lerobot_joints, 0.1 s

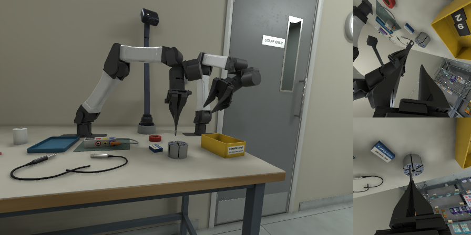R joints 57 38 56 74 115 62, 346 68 965, 46 -6 -89, 14 99 1, 2. L joints -12 -9 115 67 29 -51, 308 219 1020, 25 -84 -48, 76 48 -44, 42. Camera 931 -104 1057, -95 28 -12, 28 96 5
{"right_j1.pos": 56.5, "right_j2.pos": 37.8, "right_j3.pos": 55.8, "right_j4.pos": 73.5, "right_j5.pos": 114.6, "right_j6.pos": 61.9, "right_grip.pos": 2, "left_j1.pos": -12.2, "left_j2.pos": -9.5, "left_j3.pos": 114.8, "left_j4.pos": 67.2, "left_j5.pos": 29.2, "left_j6.pos": -51.1, "left_grip.pos": 56}

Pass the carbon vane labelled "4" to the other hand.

{"right_j1.pos": 56.5, "right_j2.pos": 37.8, "right_j3.pos": 57.1, "right_j4.pos": 71.4, "right_j5.pos": 114.9, "right_j6.pos": 62.4, "right_grip.pos": 0, "left_j1.pos": -12.2, "left_j2.pos": -9.5, "left_j3.pos": 114.8, "left_j4.pos": 67.2, "left_j5.pos": 29.2, "left_j6.pos": -51.1, "left_grip.pos": 56}
